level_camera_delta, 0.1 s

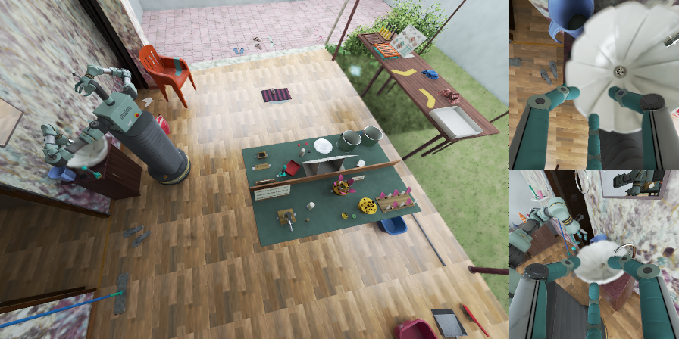R -1549 1088 1307, -39 35 -85, -56 64 53, 48, tips 0 -32 146, 28 16 146, -27 16 146. L -1641 1308 855, -23 97 -10, -71 -9 70, 50, tips 0 33 146, 28 -17 147, -28 -17 146. Base. Camera 1570, 2 89 45, 100 -2 0

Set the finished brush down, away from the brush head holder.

R500500500500500500501t500500500i500500500m499500500 L477475541492529506499t500499500i500500499m500500500
